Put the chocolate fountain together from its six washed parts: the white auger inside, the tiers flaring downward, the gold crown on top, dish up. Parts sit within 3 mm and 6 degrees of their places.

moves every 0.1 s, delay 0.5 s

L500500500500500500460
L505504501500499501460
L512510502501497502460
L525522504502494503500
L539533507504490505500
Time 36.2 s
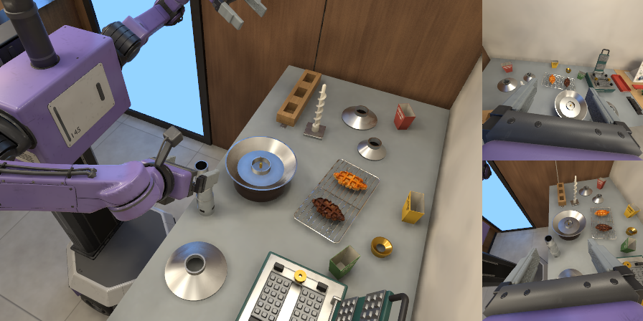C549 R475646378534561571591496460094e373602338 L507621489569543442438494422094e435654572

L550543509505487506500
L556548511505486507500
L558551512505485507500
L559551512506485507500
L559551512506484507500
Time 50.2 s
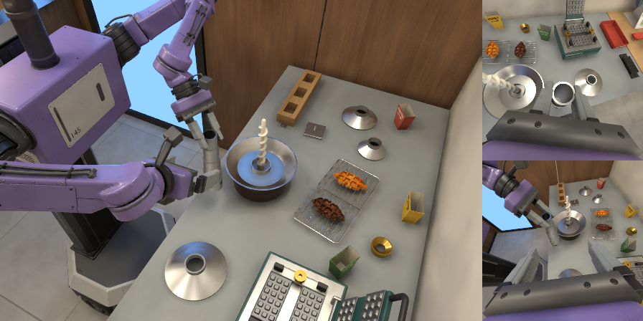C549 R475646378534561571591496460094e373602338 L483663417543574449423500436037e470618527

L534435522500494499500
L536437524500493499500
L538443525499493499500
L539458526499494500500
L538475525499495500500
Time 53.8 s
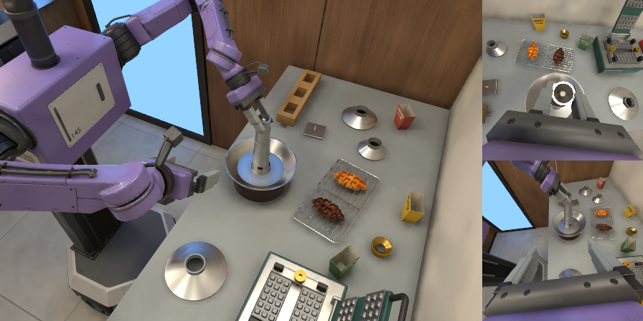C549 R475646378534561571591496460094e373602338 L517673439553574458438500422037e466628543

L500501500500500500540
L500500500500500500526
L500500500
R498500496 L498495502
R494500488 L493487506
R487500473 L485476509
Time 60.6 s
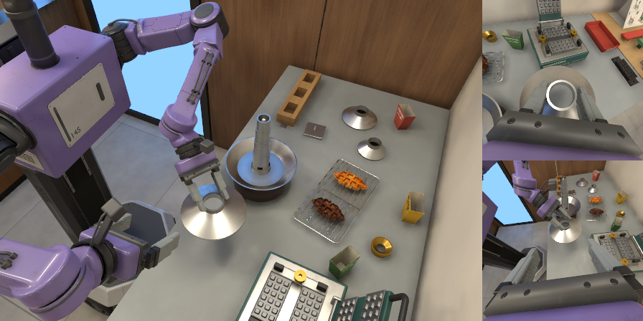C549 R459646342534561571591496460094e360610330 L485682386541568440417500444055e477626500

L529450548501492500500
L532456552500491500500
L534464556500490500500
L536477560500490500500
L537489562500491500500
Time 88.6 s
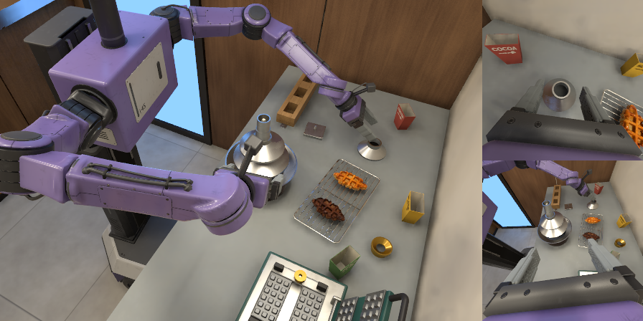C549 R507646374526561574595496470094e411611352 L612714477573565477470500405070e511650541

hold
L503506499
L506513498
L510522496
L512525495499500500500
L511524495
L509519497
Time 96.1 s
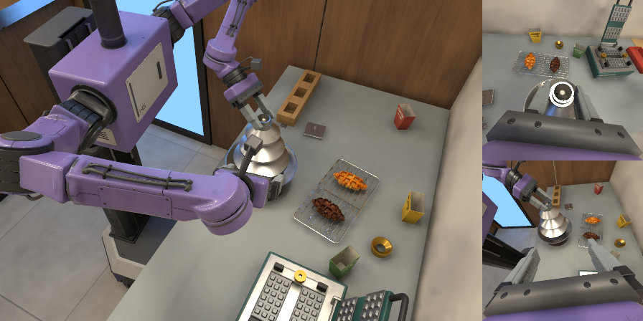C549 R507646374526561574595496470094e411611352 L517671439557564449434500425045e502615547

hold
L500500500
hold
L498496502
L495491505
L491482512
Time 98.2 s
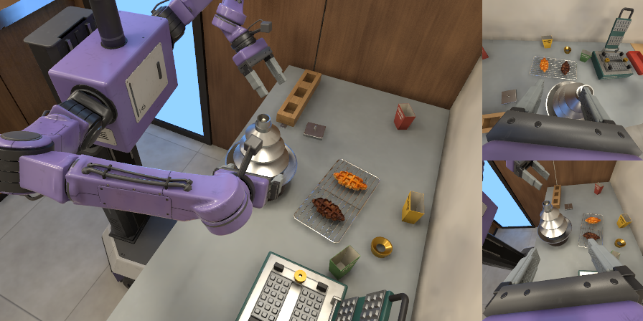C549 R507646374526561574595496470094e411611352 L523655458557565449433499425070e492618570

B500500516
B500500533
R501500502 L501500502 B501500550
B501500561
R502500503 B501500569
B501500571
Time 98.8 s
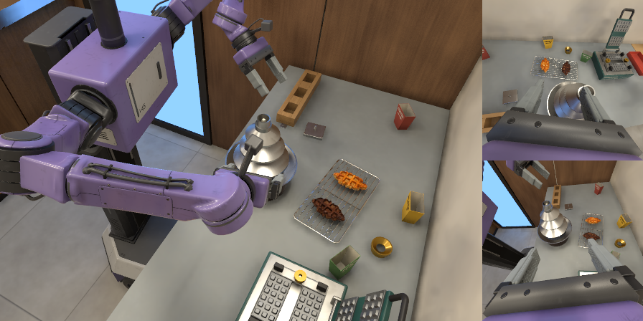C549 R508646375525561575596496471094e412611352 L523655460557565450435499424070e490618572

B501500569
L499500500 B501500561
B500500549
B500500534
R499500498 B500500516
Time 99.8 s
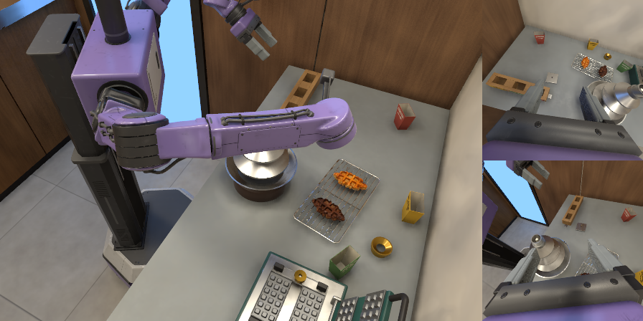C549 R539646422496562579600496508094e459611364 L522655506572565474467499406070e450618597

L500500501
hold
hold
hold
Re500494504
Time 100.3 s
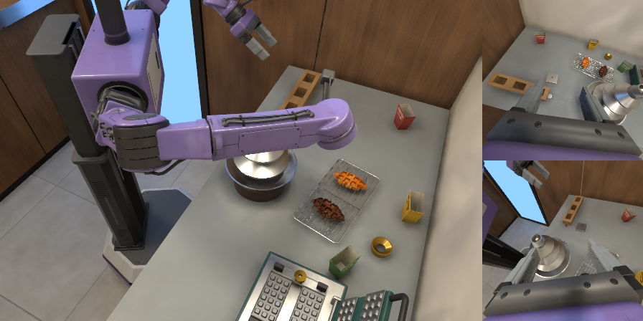C549 R539646421496561579600496508094e458611364 L522655505572565474466499406070e451618597

Re499489508
R501501502500501500486
R504507507500502500500
R509514513500506501500
R514526516500512501500
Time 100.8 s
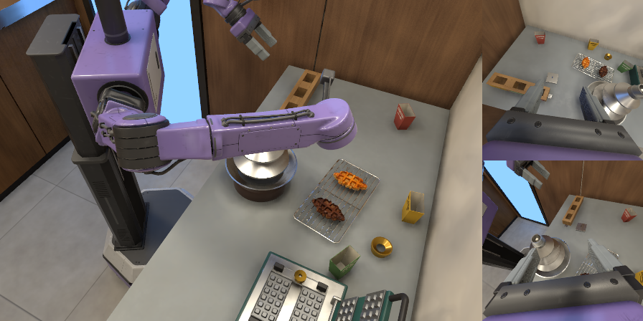C549 R539646421496561579600496508094e458610364 L522655505572565474466499406070e451618597

R518535515499518502500
R518540510499523502500
R517540503499525502500
R515538496499526502500
R513537491499526502500
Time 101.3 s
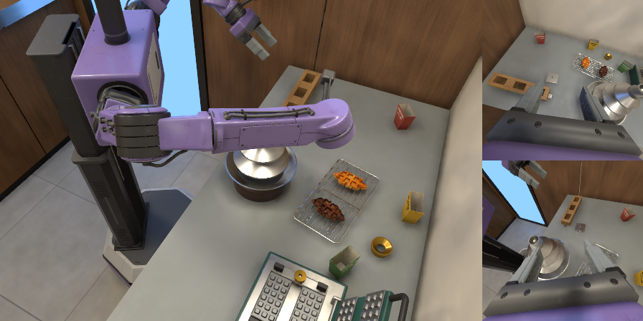C549 R541649424500561579600496503080e459608367 L522655505572565474466499406070e451618597

R512536488499526502500
R511535486499526503500
R510534484499526503500
R509533482499526503500
R509533481499525502500
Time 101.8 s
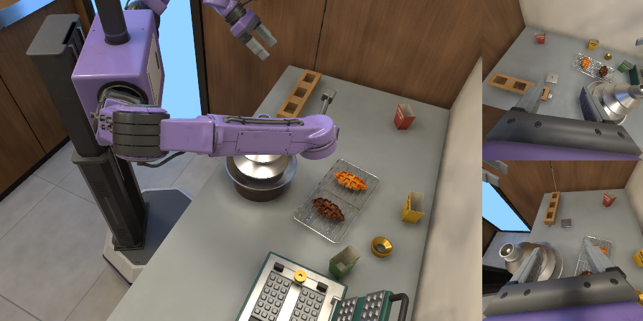C549 R547665425523563575596500471080e456607366 L522655505572565474466499406070e451618597

R508532479499525502500
R508532478499525503500
R507532478499526503500
R507532477499526503500
R507531478499526503500
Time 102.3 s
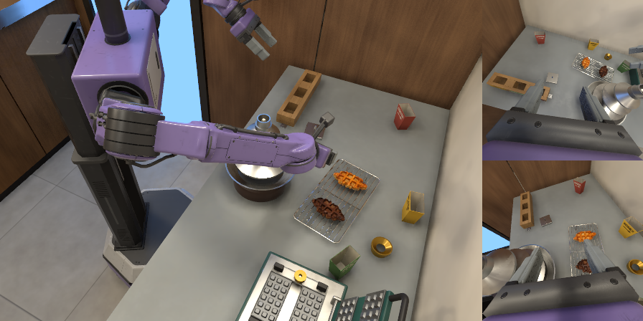C549 R552678419544565562580502440080e454606366 L522655505572565474466499406070e451618597

R507531478499526503500
R507530478499526503500
R507529478499525502500
R507528479499525502500
R508527480499525502500
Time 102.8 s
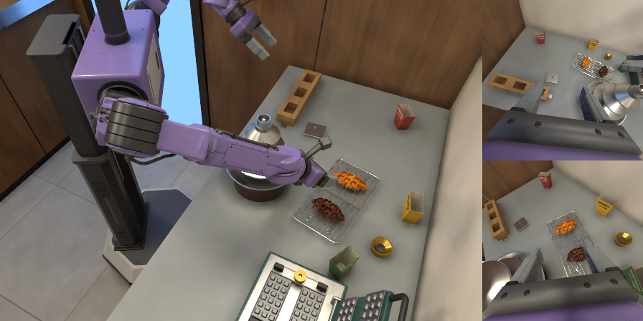C549 R555691411560567543555504417080e456605367 L522655505572565474466499406070e451618597

R508526481499526503500
R510525482499526503500
R511523482499526503500
R512521484499525503500e531500533
R513519485499525503500
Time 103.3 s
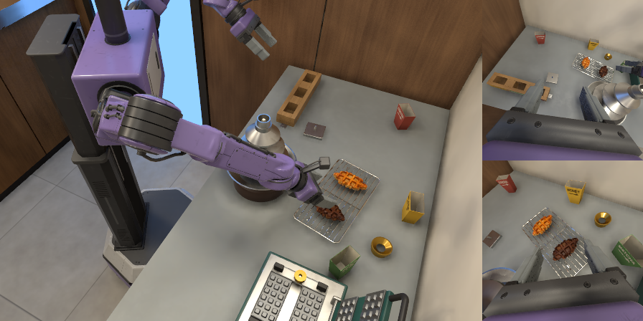C549 R558701403568569523527505404080e461606370 L522655505572565474466499406070e451618597

R515516488499525503500
R517513491498525503500
R521507494498526502500
R526503497498526502500
R534499498499525502500
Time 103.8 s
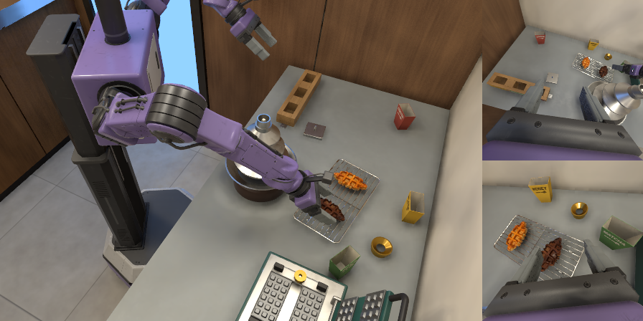C549 R562711396568573496489504401080e473607381 L522655505572565474466499406070e451618597

R542500496499523502500
R549505487500518502500
R552512478501513501500
R550516469
R544516467501504500500
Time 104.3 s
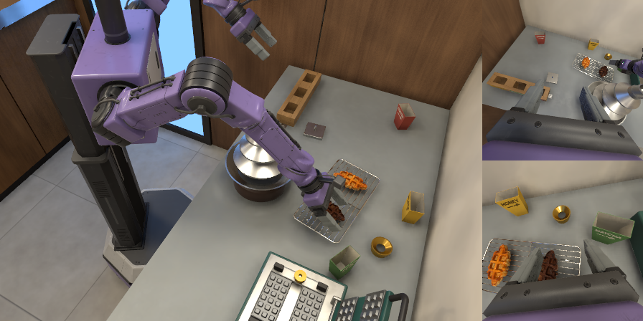C549 R570714393561574473459501409080e483607398 L522655505572565474467499406070e451617597

R533512472500502500500
R522508479
R513504486
R507502491
R504501495
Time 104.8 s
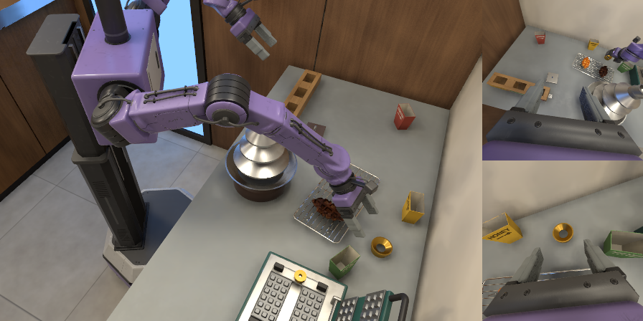C549 R591718386553576462441500419080e494627404 L522655505572565474466499406070e451618597

hold
hold
hold
R502507498
R504514496
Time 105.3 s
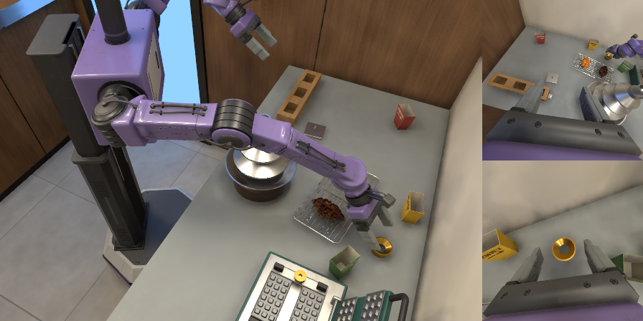C549 R597721380552576461440500420080e496636401 L522655505572565474466499406070e451618597

R507524495
R509528494
R509526495
R507521495
R504514496
R502509497
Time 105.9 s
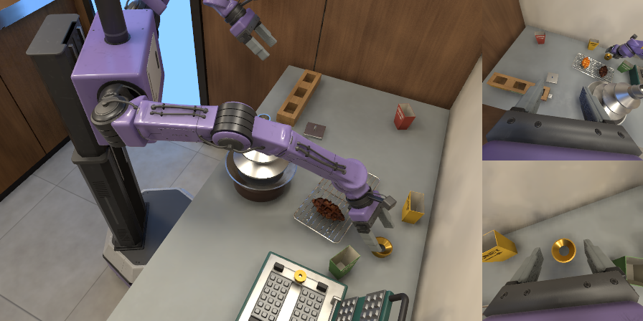C549 R598723379553576461440500420080e496640401 L522655505572565474466499406070e451618597

hold
hold
hold
hold
R500500500500500500460
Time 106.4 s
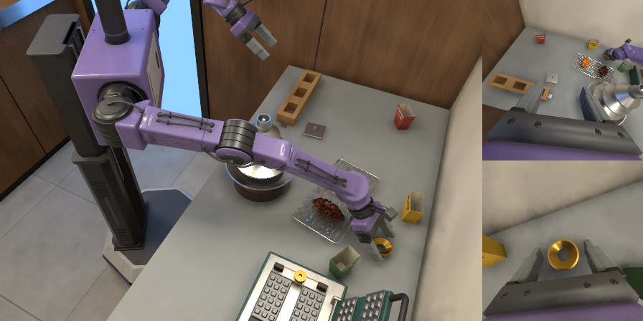C549 R601732378552576461440500420080e497652403 L522655505572565474466499406070e451618597

R500500500500500500460
R500500500500500500460
R500500500500500500490
R500498500500500500490
R500491501500499500490
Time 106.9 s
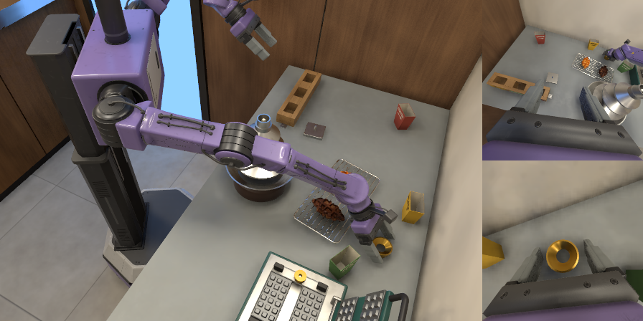C549 R601732377553576461440500420080e497653403 L522655505572565474466499406070e451618597

R499479502
R492463507500497500500
R483450514500495500500e492429493
R471445523500493500500
R461446529500492501500
R454449533500492501500
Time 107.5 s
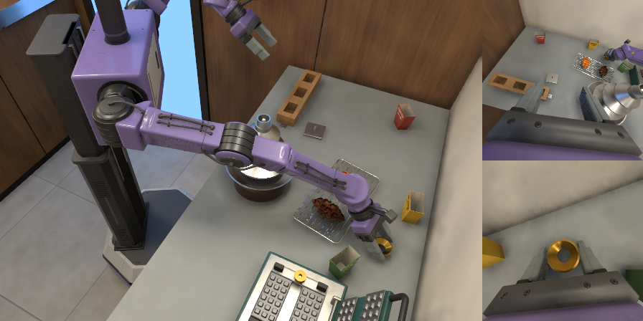C549 R601731377553576461441500419057e497651402 L522655505572565474466499406070e451618597

R451451535500493501500
R451452536500493501500
R451452536500493501500e460439510
R452452536500492501500
R452452536500492501500
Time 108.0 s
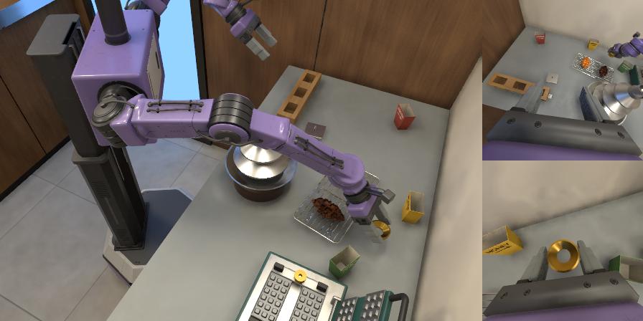C549 R593713384556575465447500415057e491621401 L522655505572565474466499406070e451618597

R452452537500492501500
R452452537500492500500
R452452537500492500500
R453453536500493500500e446470498
R457458534500493501500e450476497
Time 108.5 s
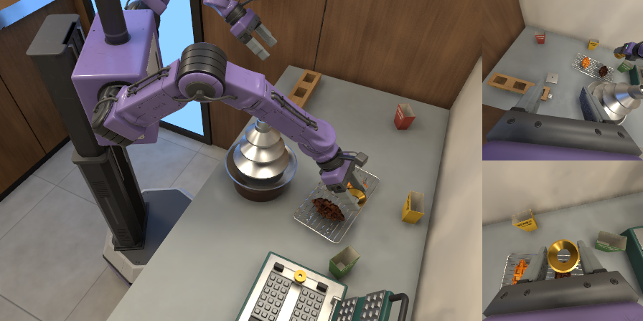C549 R574694398559575471456500410057e476597404 L522655505572565474466499406070e451618597

R461464530500494501500e456482495
R464470529500494502500e468498464
R461471531500494501500e479517431
R456468535500493500500e487532415
R450467538501492499500e491536425
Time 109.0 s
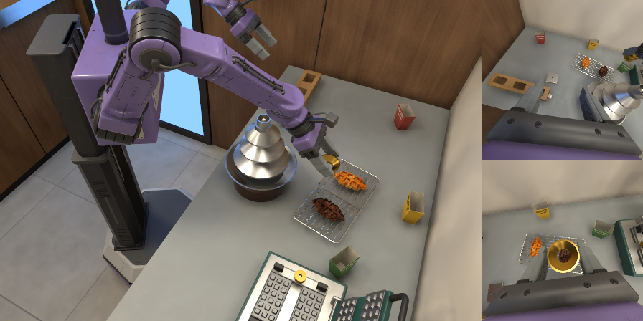C549 R555675412562575478466500406057e455583403 L522655505572565474466499406070e451618597

R446470540501492499500e494531446
R446479541500493500500e499523466
R450489539500493500500e504517479
R462499530e508512488
R474506520500496500500e510509493
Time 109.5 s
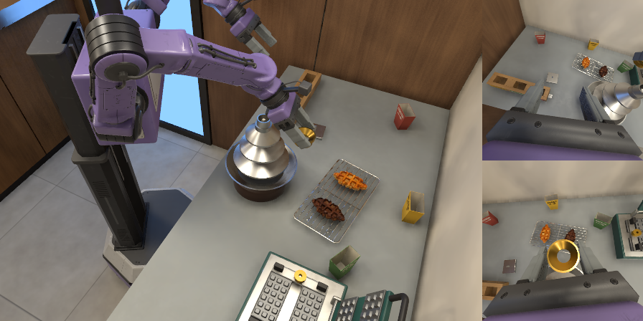C549 R539663424563576483474500403057e446588382 L522655505572565474466499406070e451618597

R485508511e510508495
R493508505e509507496
Re507506497
R499502501
hold
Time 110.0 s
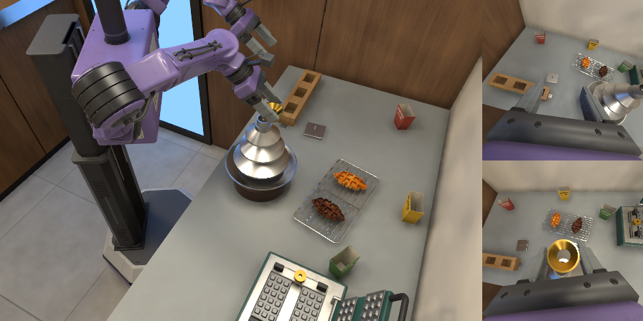C549 R520657438565575489483500401057e447594373 L522655505572565474466499406070e451618597

hold
hold
R500506501
R500511502e509505500
R500515502e512507499
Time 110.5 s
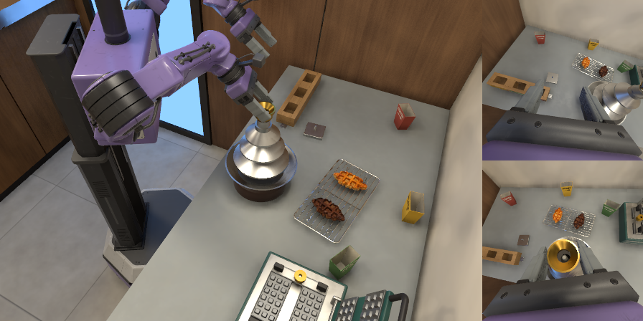C549 R518660440565575490484500401057e449596372 L522655505572565474466499406070e451618597

R501514501e513509497
R500512500e511509496
R500509500e509508496
Re506506497
hold
hold
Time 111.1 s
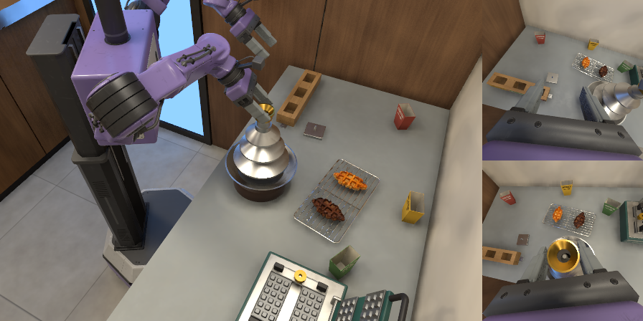C549 R518662441565575490484500401057e451597372 L522655505572565474466499406070e451618597

hold
R500501500500500501524
hold
hold
hold
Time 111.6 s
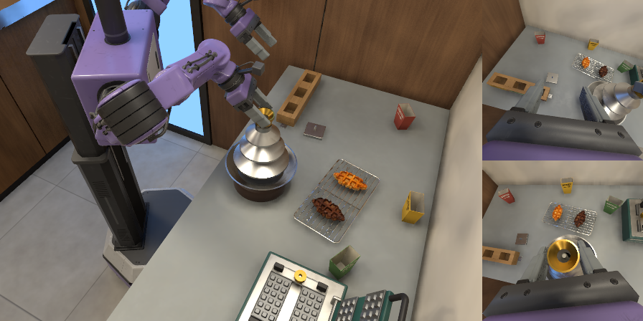C549 R518665441565575490484500401057e454600371 L522655505572565474466499406070e451618597

R499498500
R495492500e499502497
R489483502e498506493
R480469503e496509489
R472457505e495510488
R469451505e496509490
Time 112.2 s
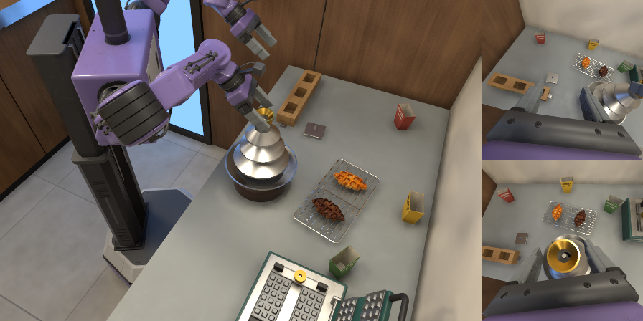C549 R518666441564576490484500401081e455600371 L522655505572565474466499406070e451618597

R469453505e498507493
R476463504e499504496
R483474502e500502499
R489484501 L500500500
R494490501
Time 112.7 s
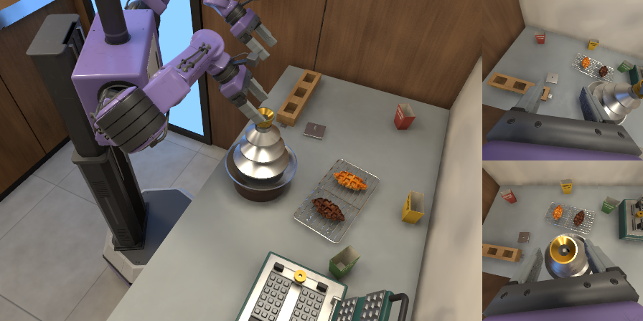C549 R513658442564576490484500401081e453603368 L522655505572565474466499406070e451618597

hold
hold
R499499500
hold
hold
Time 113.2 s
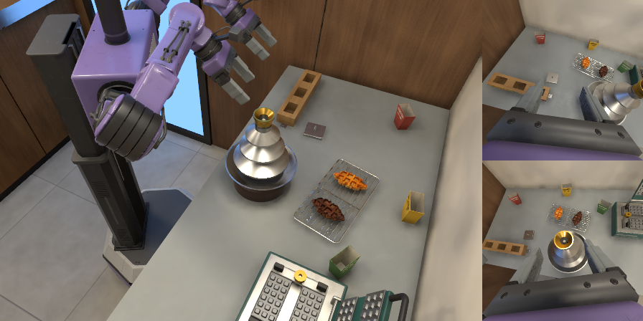C549 R504644443564576490484500401081e453604366 L522655505572565474466499406070e451618597

hold
hold
hold
hold
hold
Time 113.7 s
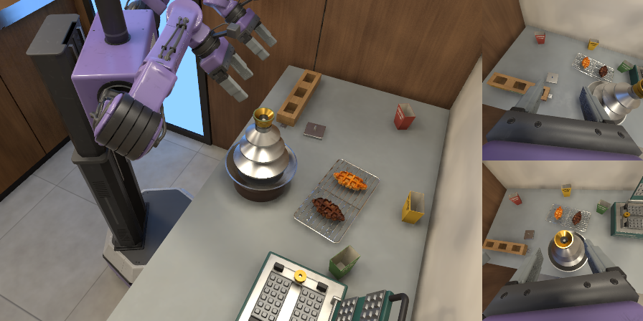C549 R503643443564576490484500401081e452604366 L522655505572565474466499406070e451618597

hold
hold
hold
hold
hold
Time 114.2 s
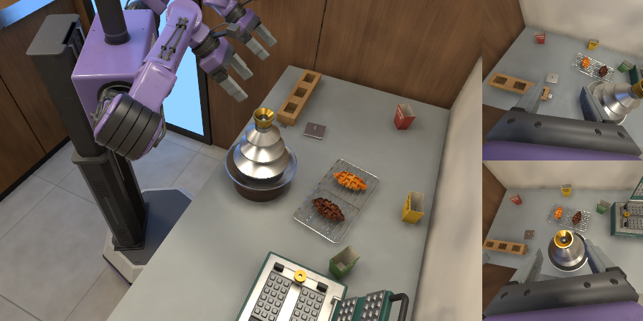C549 R503643443564576490484500401081e452604366 L522655505572565474466499406070e451618597

done
